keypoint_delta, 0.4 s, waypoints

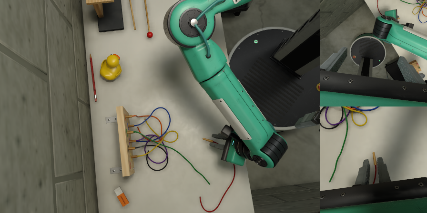R 169 907 47, -48 87 15, 30 0 96, 17. L 313 540 24, 0 100 0, -79 0 62, 110. Camera 964, -1 99 17, 100 1 0

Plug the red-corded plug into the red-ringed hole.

R501543501 L500500500500500500500500500
